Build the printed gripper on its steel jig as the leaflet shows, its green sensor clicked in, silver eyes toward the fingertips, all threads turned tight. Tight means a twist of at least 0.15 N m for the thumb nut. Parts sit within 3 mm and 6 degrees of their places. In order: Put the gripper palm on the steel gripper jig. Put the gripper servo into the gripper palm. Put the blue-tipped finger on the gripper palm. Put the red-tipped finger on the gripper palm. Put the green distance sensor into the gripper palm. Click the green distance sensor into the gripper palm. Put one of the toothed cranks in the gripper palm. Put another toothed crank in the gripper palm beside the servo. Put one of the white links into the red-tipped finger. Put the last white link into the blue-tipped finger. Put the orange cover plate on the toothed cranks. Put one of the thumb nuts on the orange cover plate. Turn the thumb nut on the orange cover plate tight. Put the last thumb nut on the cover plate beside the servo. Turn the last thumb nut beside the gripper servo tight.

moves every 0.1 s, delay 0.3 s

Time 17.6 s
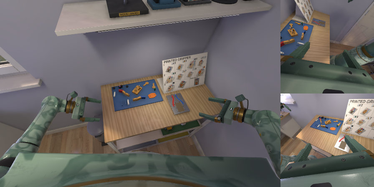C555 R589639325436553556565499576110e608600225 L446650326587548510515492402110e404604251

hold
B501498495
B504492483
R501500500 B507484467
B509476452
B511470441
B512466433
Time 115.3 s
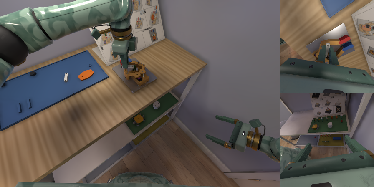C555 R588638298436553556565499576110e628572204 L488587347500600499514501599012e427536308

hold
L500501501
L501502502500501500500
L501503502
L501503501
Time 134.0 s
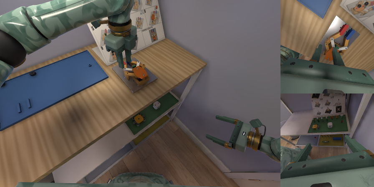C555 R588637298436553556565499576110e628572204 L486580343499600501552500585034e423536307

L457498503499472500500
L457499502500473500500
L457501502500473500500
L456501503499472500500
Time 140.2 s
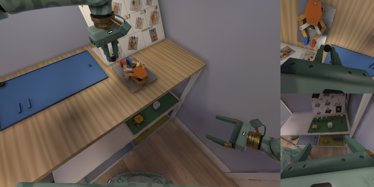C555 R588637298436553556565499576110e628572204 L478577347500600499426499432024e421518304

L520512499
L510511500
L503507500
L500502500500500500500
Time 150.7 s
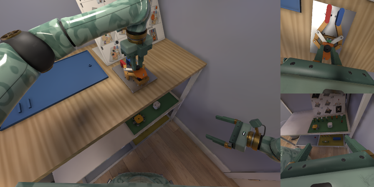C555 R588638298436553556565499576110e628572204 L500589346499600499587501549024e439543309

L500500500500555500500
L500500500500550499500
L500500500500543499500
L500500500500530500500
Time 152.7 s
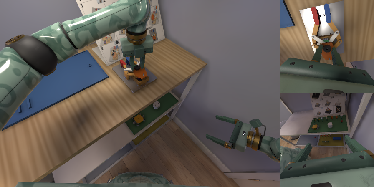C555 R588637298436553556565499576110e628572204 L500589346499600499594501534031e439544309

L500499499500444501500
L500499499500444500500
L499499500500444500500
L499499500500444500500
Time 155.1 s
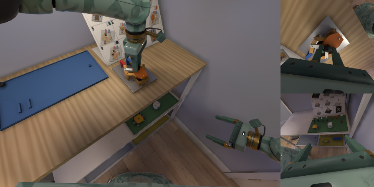C555 R588638298436553556565499576110e628572205 L499589346500600499466499406031e444512305

hold
L500499500500504500500
L500499500500523499500
L500499499500544499500
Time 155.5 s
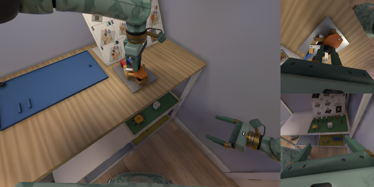C555 R588638298436553556565499576110e628572204 L500589346500600499466499406024e444512305

L500500499500555499500
L500500500500556500500
L500500500499556500500
L500500500499556500500
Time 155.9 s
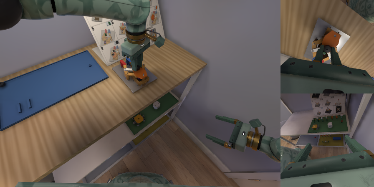C555 R588638298436553556565499576110e628572204 L500589346500600500430500429024e442515306

L500500499500556499500
L500500499500556499500e495513502
L500500499500557499500
L501500499499557500500
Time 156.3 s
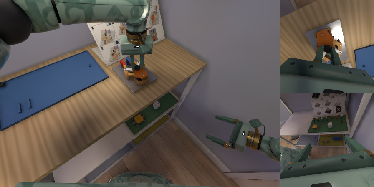C555 R588638298436553556565499576110e628572204 L500589346499600499400500503024e440523308

L501500499499556500500
L501500499499556499500
L501500499499557499500
L501500498500557499500
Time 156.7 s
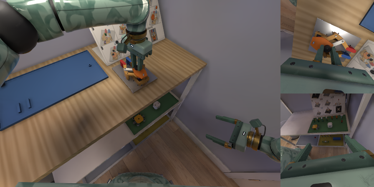C555 R588637298436553556565499576110e628572204 L500589346499600499435500576024e438528309

L501500498500556499500
L500500499499556499500
L500500499499556500500
L501500499500556500500
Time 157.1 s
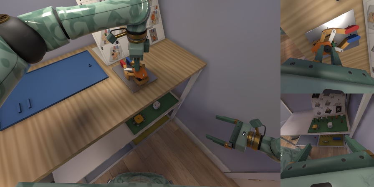C555 R588637298436553556565499576110e628572204 L500589346499600499512501599024e438535309

L501500499500557500500
L500500499499557500500
L500500499499556499500
L500500499500556499500
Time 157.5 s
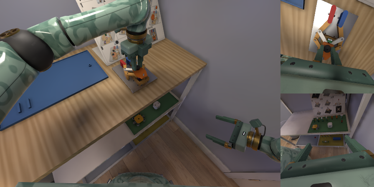C555 R588637298436553556565499576110e628572204 L500588346499600499581501558024e438542309

L500500499500557499500
L500500499500556500500
L500500499500550500500
L500499499500542500500
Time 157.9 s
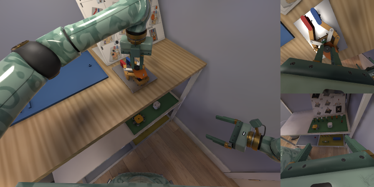C555 R588637298436553556565499576110e628572204 L500589346500600500598500479024e440548308

L500500499500530500500
L500500499500519500510
L500500499500509500507
L500499499500499500500
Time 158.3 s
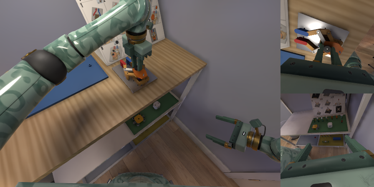C555 R588637298436553556565499576110e628572204 L500589346500600500563500422024e441553308

L500499500500478500500
L500499500500458500500e497491502
L500499500500448500500
L500500499500446500500
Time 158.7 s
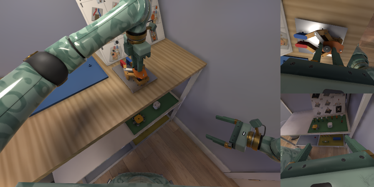C555 R588637298436553556565499576110e628572204 L500589346500600500557500418031e442554307

L499499500500446500500
L499499499500446500500
L500499499500446500500
L500499499500446500500
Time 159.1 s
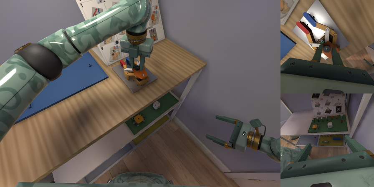C555 R588637298436553556565499576110e628572204 L500589346500600500598500479031e440549308

L500499500500446500500
L500499500500447500500
L500499500500447500500
L500499500500446500500
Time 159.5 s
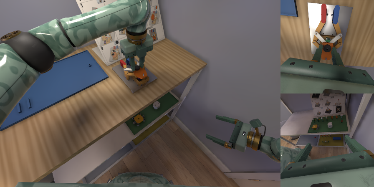C555 R588637298436553556565499576110e628572204 L500589346500600499583501555031e438543309

L500499499500446500500
L500499499499447500500
L499499500499447500500
L500499500500446500500
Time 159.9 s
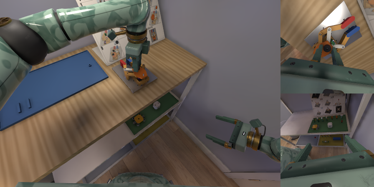C555 R588637298436553556565499576110e628572204 L500589346500600499519501598031e438536309

L500499499500446501500
L500499499500447500500
L500499500500446500500
L500499499500446500500
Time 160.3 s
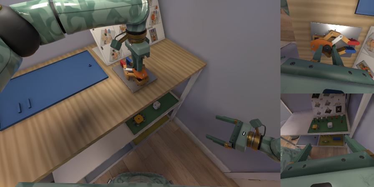C555 R588637298436553556565499576110e628572204 L500589346500600499444501583031e438530309

L500499499500447500500
L499499500500447500500
L499499500500446500500
L500499500500449500500
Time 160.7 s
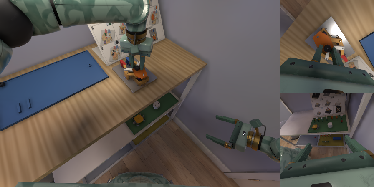C555 R588637298436553556565499576110e628572204 L500589346500600499402500518031e439524308

L500500499500468500500
hold
hold
hold
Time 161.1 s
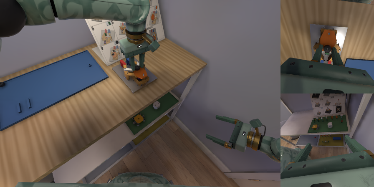C555 R588637298436553556565499576110e628572204 L500589346500600499415500447031e440518307

L499499500
L499498500500500500470
hold
hold
hold
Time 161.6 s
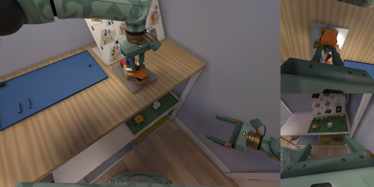C555 R588637298436553556565499576110e628572204 L500589346501600499417500444031e440518307

L500499500500504500500
L500500500500522500500
L500500499500541500500
L500500499500551500500
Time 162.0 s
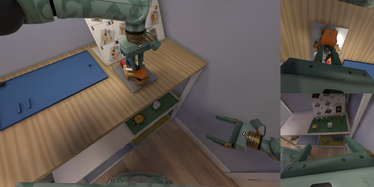C555 R588637298436553556565499576110e628572204 L499588346500600499417500444024e440517307

L500500499500553500500e497512502
L500500499500554500500
L500500499500554500500
L499500499499554500500
